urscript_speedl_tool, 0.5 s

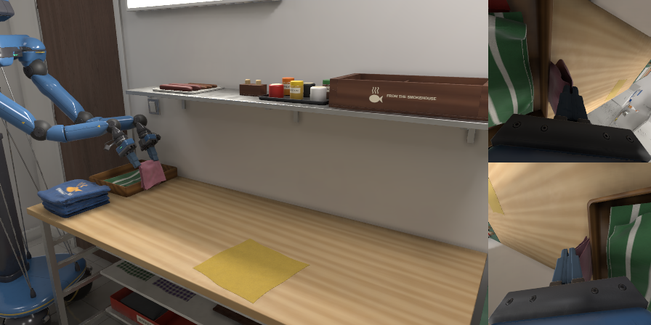R -530 580 1824, 52 80 -30, -66 61 44, 2. L -463 583 1919, 39 78 -49, 66 -61 -45, 3. Base. Camera 724, -1 30 95, 100 2 0

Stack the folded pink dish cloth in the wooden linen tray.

speedl(in_tool([-0.004, 0.098, -0.054, 0.06, 0.01, 0.00]), a=5) # right
rq_move(252) # right
speedl(in_tool([-0.008, -0.097, -0.052, -0.05, 0.04, 0.01]), a=5) # left
rq_move(255) # left
set_base([0.000, 0.000, 0.000])
